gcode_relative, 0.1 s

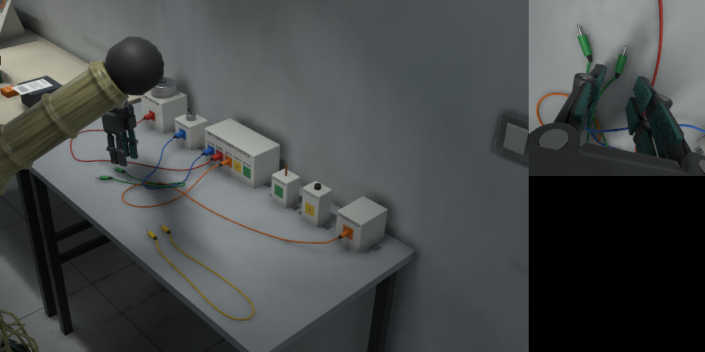R 607 -13 62, 1 -5 -100, 91 42 -1, 38. Base. Camera -80 -1534 1005, 53 67 -53, 79 -61 2

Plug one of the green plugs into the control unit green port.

G4 P0
